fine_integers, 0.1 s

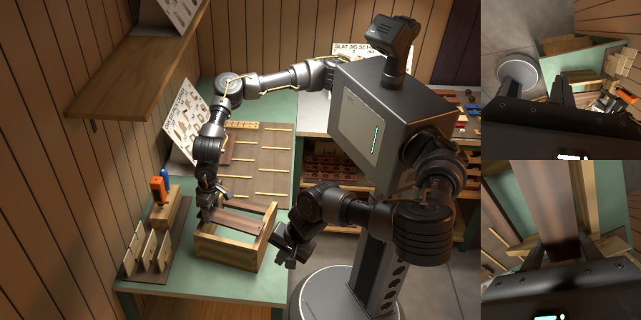R 589 -137 173, 0 0 -100, 70 72 0, 64. L 499 224 309, 21 -24 -95, 62 -72 32, 0. Base. Camera 822 851 1264, -25 -72 -65, -93 36 -3
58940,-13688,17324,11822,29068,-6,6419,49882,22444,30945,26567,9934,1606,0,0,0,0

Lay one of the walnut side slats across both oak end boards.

59688,-12319,16549,11178,29316,-12,5421,49871,22367,30979,26572,9930,1606,500,-6,-1,2
